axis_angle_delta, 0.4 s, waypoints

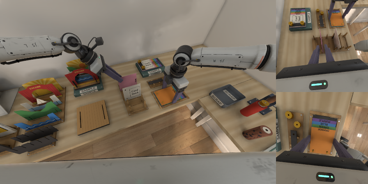R 475 -201 20, 2 -5 -100, -95 -32 0, 100. L 536 83 101, 7 -58 -81, -94 -31 14, 22. Base. Head -2 54. Camera 143 -3 504, 59 -2 -81, -4 -100 0

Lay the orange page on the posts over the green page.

right position: 0.0 0.0 0.0; rotation: -0.01 0.01 1.00 0.3; gripper: 9.7
left position: 0.0 -0.1 -0.1
base: 0.0 0.0 0.0
